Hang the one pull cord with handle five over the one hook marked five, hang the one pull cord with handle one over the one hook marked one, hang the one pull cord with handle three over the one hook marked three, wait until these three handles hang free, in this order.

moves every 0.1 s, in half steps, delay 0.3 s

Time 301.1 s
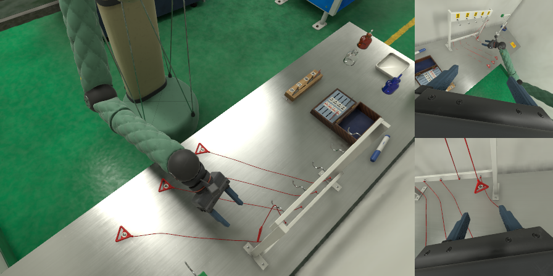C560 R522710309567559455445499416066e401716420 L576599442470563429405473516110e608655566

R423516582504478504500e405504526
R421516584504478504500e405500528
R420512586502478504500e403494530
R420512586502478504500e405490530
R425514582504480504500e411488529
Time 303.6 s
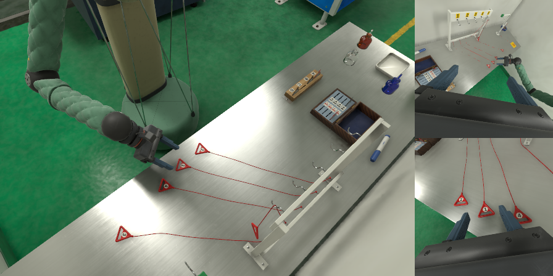C560 R478717356574566485480500402066e343716441 L576599442470563429405473516110e608655566

R502522500
R498510502
hold
hold
R498500500500500500497
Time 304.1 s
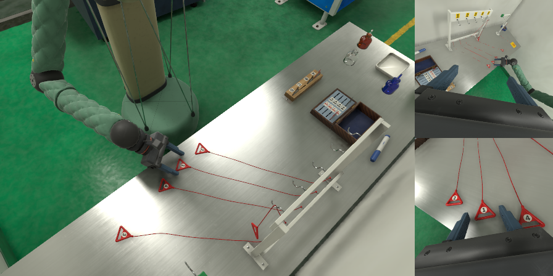C560 R481727355574566485480500402066e346718443 L576599442470563429405473516110e608655566

hold
hold
R498500500500500500497
hold
R500500502500500500497
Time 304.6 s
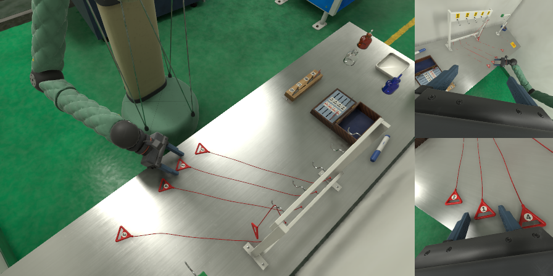C560 R481727355574566485480500402063e346718443 L576599442470563429405473516110e608655566

hold
R500500502500500500497
hold
R498500502500500500497
hold
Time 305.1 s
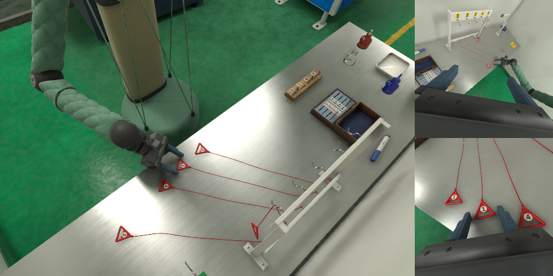C560 R481727355574566485480500402056e346718443 L576599442470563429405473516110e608655566

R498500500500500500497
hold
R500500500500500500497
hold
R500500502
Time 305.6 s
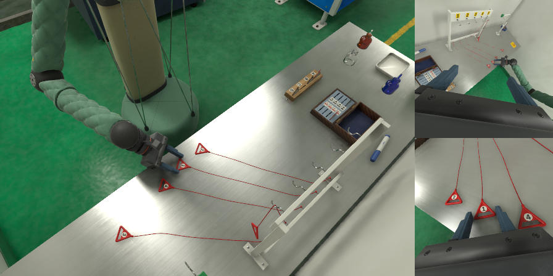C560 R481727355574565485480500402050e346718443 L576599442470563429405473516110e608655566

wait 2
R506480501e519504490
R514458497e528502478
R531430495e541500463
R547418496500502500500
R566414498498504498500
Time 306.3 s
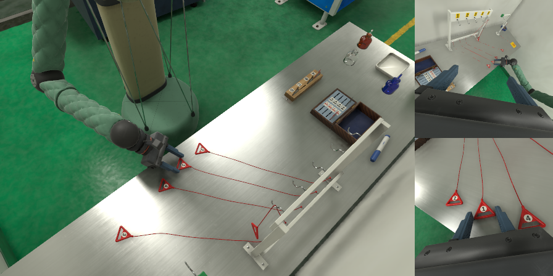C560 R482725355574565485480500402049e347718443 L576599442470563429405473516110e608656566

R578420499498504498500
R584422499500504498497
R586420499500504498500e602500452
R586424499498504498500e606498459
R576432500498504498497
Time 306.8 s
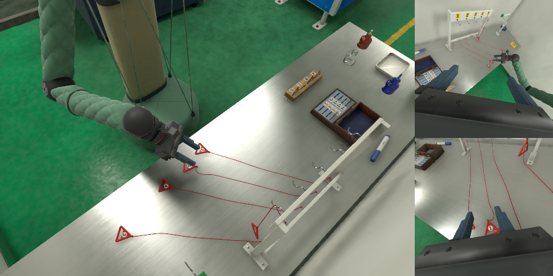C560 R495707353574565483478500402048e360718433 L576599442470563429405473516110e608655566

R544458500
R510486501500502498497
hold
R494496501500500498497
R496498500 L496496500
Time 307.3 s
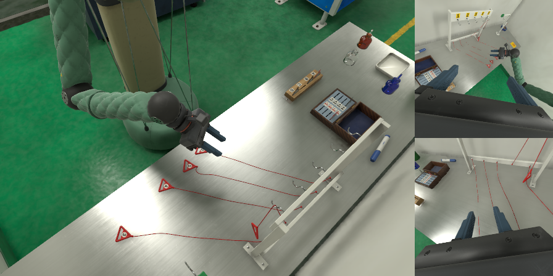C560 R515691353574564480475499403039e381717423 L577599442470563429405473516110e608655566

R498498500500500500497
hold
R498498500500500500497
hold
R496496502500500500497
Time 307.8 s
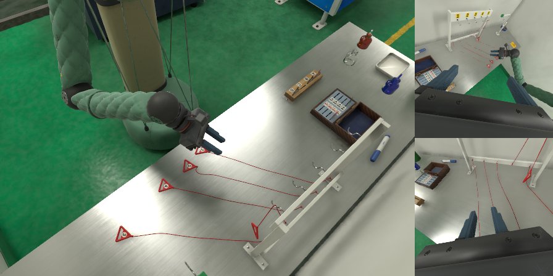C560 R515691353575563480474500403033e381718424 L576599442470563429405473516110e608655566

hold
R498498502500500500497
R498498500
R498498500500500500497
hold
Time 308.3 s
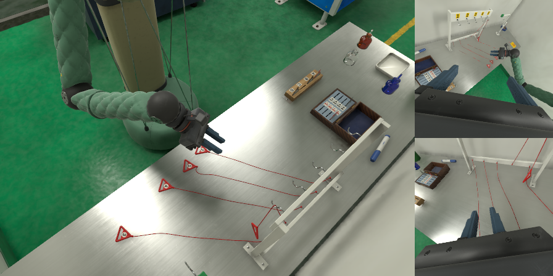C560 R515691353575563480474500403027e381718424 L576599442470563429405473516110e608655566

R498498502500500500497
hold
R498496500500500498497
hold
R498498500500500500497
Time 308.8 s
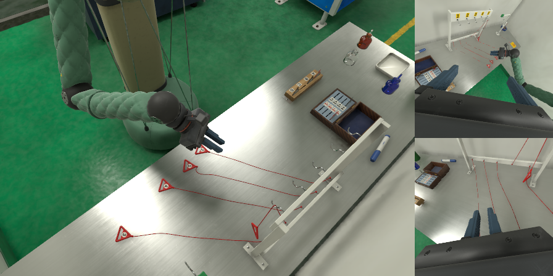C560 R515691353575564480474500403018e381718423 L576599442470563429405473516110e608655566

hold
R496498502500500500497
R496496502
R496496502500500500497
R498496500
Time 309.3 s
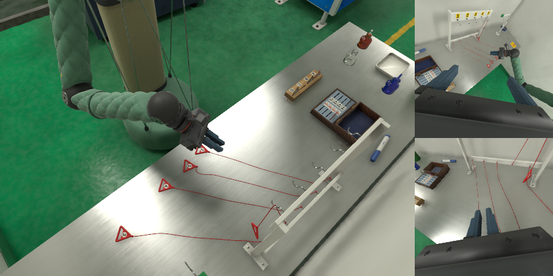C560 R515691353575563480475500403007e381718424 L576599442470563429405473516110e608655566

R496500500500500500540
R484508501500498500540
R468522501500494500540
R446538503500490500540
R429554504500488502537
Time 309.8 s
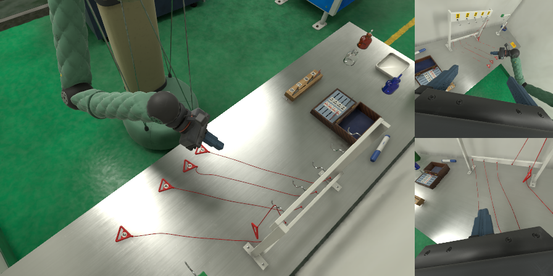C560 R514691353575564480475500403000e381717423 L576599442470563429405473516110e608655566

R417562503500486502500e424496524
R415564503502486502506e426494524
R417566503502486502500e428492522
R423560504500486502503e436488519
R438548503500488502500
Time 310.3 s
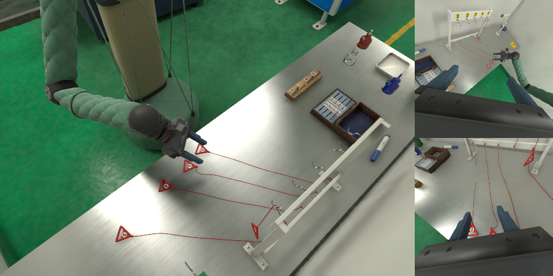C560 R499704354575565488484500401063e365717428 L576599442470563429405473516110e608655566

R458530502500492500500
R478516502
hold
hold
hold
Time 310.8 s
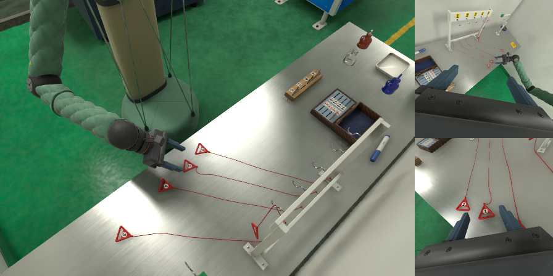C560 R483716354576565495494500400066e348714434 L576599442470563429405473516110e608655566

hold
R508512503500500502500
R516530501
R518536502
R512534501500502500500
R506528503
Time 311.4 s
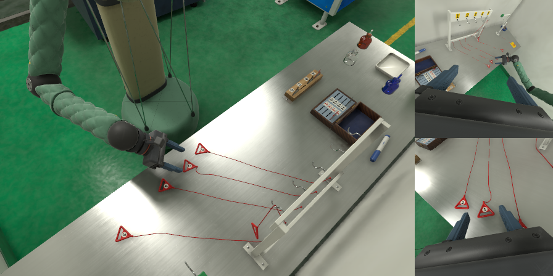C560 R484719354575566496494500400066e347714434 L576599442470563429405473516110e608655566

R502522502
R500510500
hold
hold
R498498502500500500497
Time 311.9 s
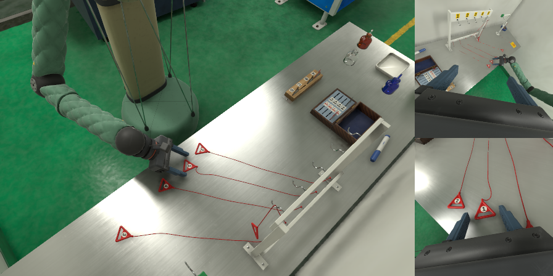C560 R487727354575566495493500400066e350716436 L576599442470563429405473516110e608655566

R498498502500500500496
hold
R500498502500500500497
Re514506499
R500498502500500500497
hold
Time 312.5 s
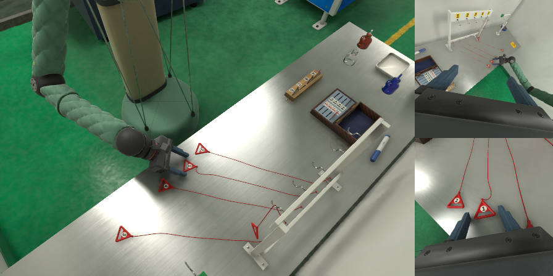C560 R487727354575566495493500400062e350716436 L576599442470563429405473516110e608655566

R500498502500500500497
hold
R498498500500500500497
hold
R498498500500500500497
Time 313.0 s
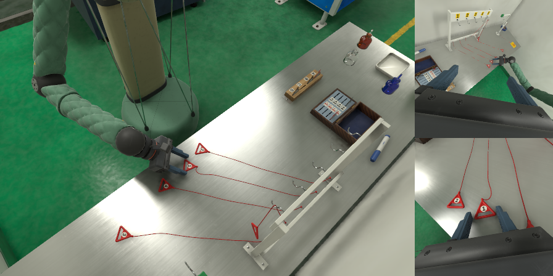C560 R487727354575566495493500400053e350717436 L576599442470563429405473516110e608655566

hold
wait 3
R504480500
R512460499
R528434496500502500500
R545420496500504500500e554498460
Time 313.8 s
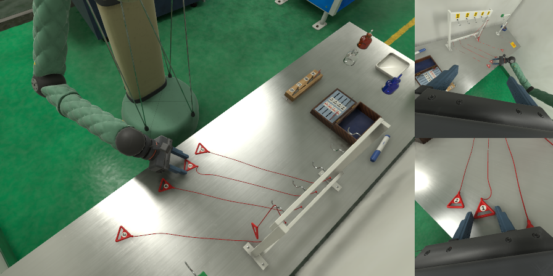C560 R487727354575566495493500400049e350717436 L576599442470563429405473516110e608655566

R562414497500506498500e572502460
R572418498500506498500e584502461
R578420499498508496500
R580422501498508496500
R580424501498508498500
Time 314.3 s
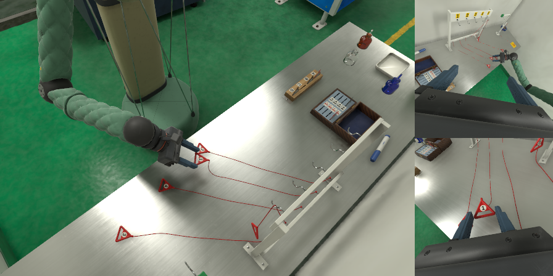C560 R498709353575566493490500400049e359716429 L576599442470563429405473516110e608655566

R582422501500508498500
R580422499500508496500e605490467
R578424499498508496500e605488471
R580424499498510498500e605482469
R580424499498510498500e603476469
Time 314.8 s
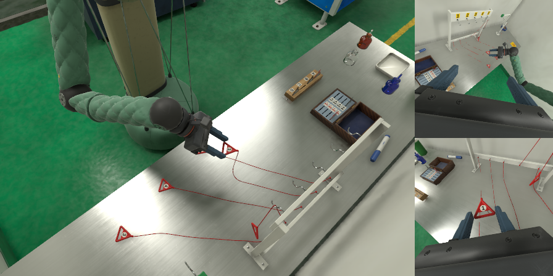C560 R519690353576564487483500401049e381715419 L576599442470563429405473516110e608655566

R580420499500508496500e605472471
R578422499500508496500e601468474
R578424499498508496500e600464476
R580422501498510498500
R576424498498510498500
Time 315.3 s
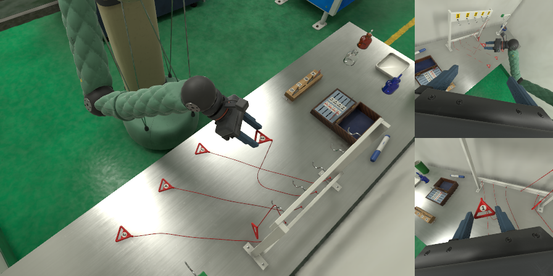C560 R539673352576562481476500403049e406710412 L576599442470563429405473516110e608655566

R578420501498508496500
R574426498500508496500e596452486
R568434500500508498500e589454491
R554446501500506498500
R532462499498504498500
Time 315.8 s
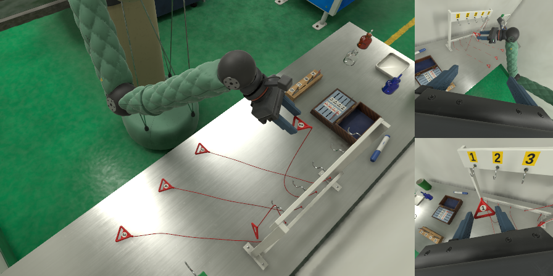C560 R562652352576560475469500405049e430700406 L576599442470563429405473516110e608655566

R512480499
hold
hold
hold
hold
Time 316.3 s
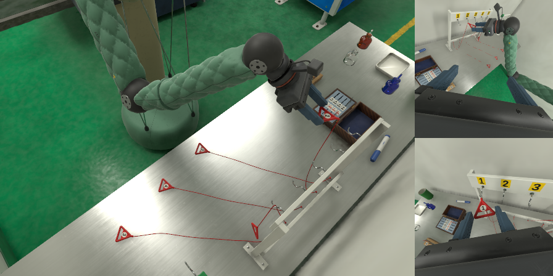C560 R573642352575559471465500406049e443692404 L576599442470563429405473516110e608655566

hold
hold
R494496499
hold
hold
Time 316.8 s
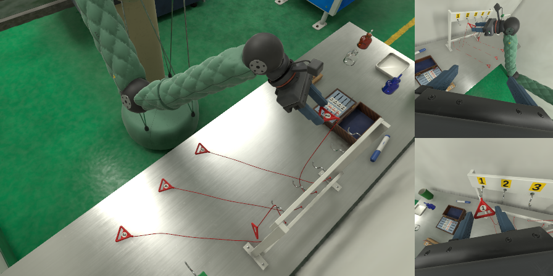C560 R573642352575559471465500406049e444692404 L576599442470563429405473516110e608655566

R496498500
hold
hold
hold
hold
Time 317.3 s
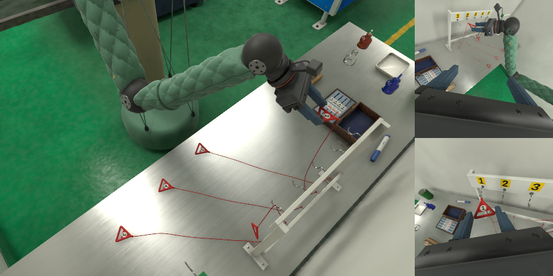C560 R573642351575559471465500406049e443692404 L576599442470563429405473516110e608655566

hold
hold
R509496487
R524498474
R539498469
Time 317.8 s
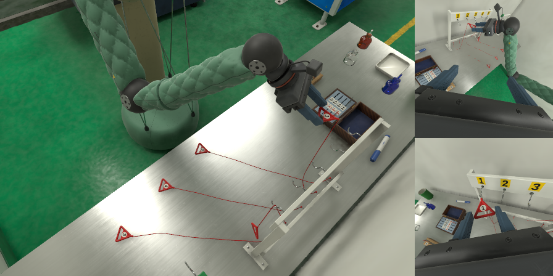C560 R573642351575559471465500406049e443692404 L576599442470563429405473516110e608655566

R544500474e519458467
R549496496e518460473
R544498520e531476495
R543500540e532486507
R536506545e511484491
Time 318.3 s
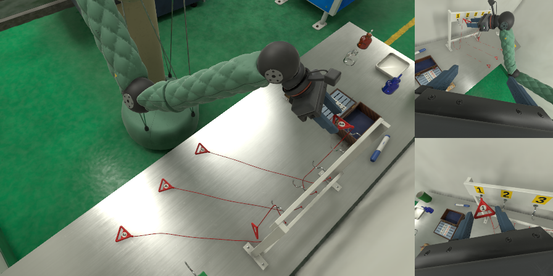C560 R582643345575559471465500406049e447687401 L576599442470563429405473516110e608655566

R517522542e493496493
R495546534
R486570521
R487584509
R488598497
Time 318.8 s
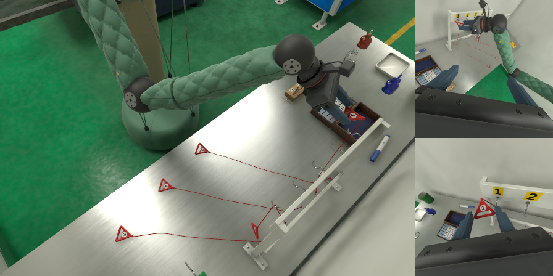C560 R591647355575559471465500406049e449683399 L576599442470563429405473516110e608655566

R487606489e474540526
R485604483e476536526
R483606483e474532524
R482602480e474526518
R482604480e476526518
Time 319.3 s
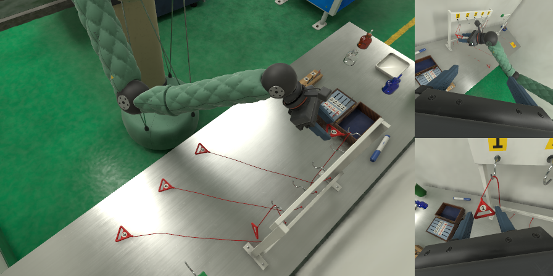C560 R588671355575559471465500406049e440694404 L576599442470563429405473516110e608655566

R484592481e485520517
R487580487
R493564491
R498552496
R504540496
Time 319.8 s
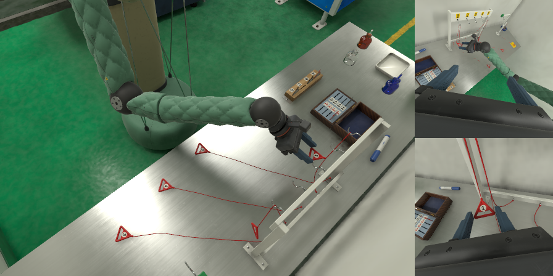C560 R585697350575559471465500406049e431703410 L576599442470563429405473516110e608655566

R508532497
R510526497
R510518495
R506510497
hold
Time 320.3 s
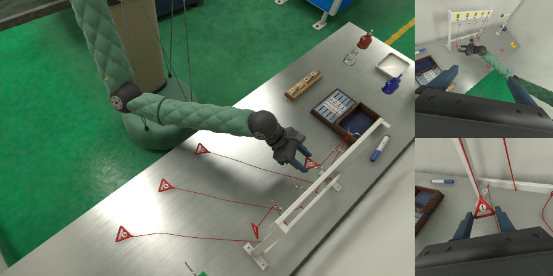C560 R586710349575559471465500406049e430705412 L576599442470563429405473516110e608655566

hold
R496496500
hold
hold
R496498500500500500513
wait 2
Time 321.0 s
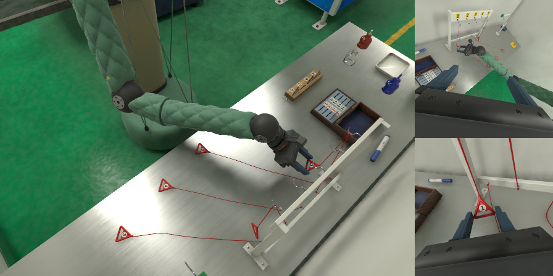C560 R588713348575559471465500406049e431705413 L576599442470563429405473516110e608655566

R498496502
hold
hold
hold
R494496501
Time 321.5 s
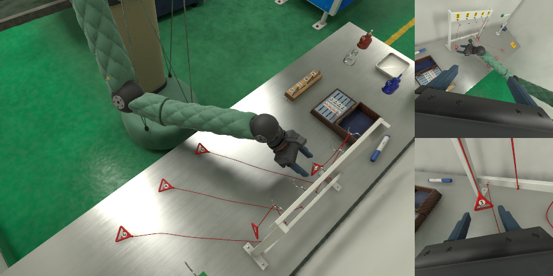C560 R588713348575559471465500406062e431705413 L576599442470563429405473516110e608655566

R477492506
R457488512500500500504
R426484516
R404482514
R390488499502498500500
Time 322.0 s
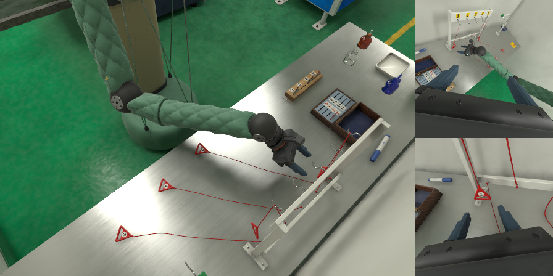C560 R585712349575559471465500406062e430705413 L576599442470563429405473516110e608655566

R389494483502496500500e411506486
R390500467500494500500e413498481
R389504458
R391502457502496500500
R389504456502496502500
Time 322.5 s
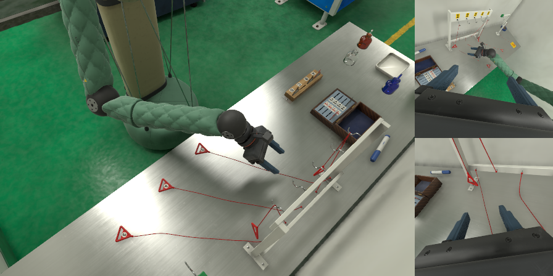C560 R560710349576560473466500406066e408710412 L576599442470563428405473516110e608655566

R391504457500494502500
R389502454500494500500
R387504454
R391504457500496500500
R391504457500496502500e423470489
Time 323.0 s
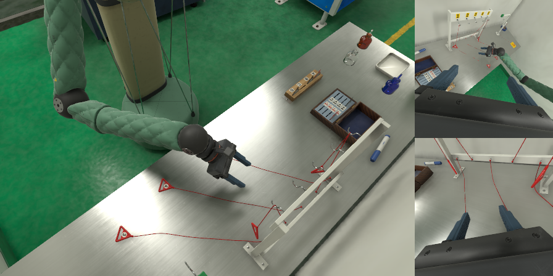C560 R532711337576560476470500405066e382706406 L576599442470563429405473516110e608655566

R393502457500496502500e428470492
R393504459502496500500e428468492
R393502457500494500500e430464492
R391502457e434464494
R393504459500496502500e440464497
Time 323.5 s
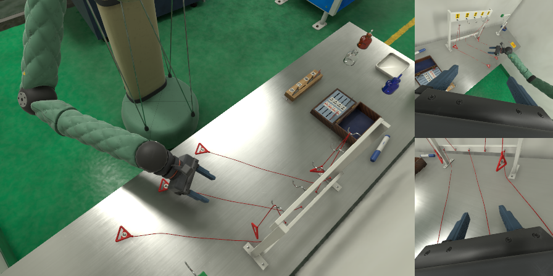C560 R504713326576561479473500404066e358698404 L576599442470563429405473516110e608655566

R393504459502496502500e444466497
R393502457500496502500e450468500
R391504457500496500500
R395502459500496500500
R393502459500496502500
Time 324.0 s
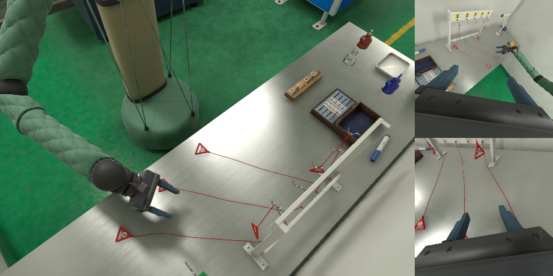C560 R476714314577562482477500403066e338688404 L576599442470563429405473516110e608655566

R391502457500496502500
R397502459500496502500e478484504
R407502464500496500500
R428502474500496500500
R447500481
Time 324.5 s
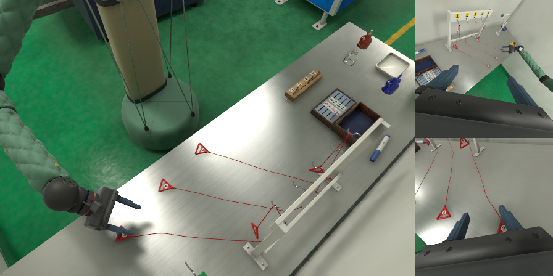C560 R448716302577562485481500402066e323679406 L576599442470563429405473516110e608655566

R477496492
R492496499500500502500
hold
hold
hold
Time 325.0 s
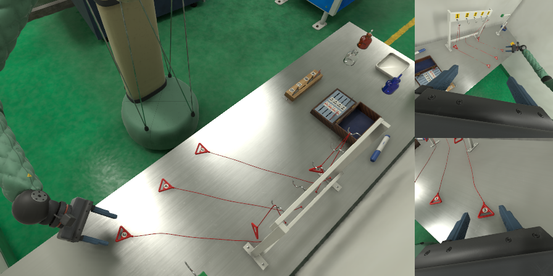C560 R435717297577562487483500401066e318676407 L576599442470563429405473516110e608655566

hold
R502496504
R504496504
hold
R502494504
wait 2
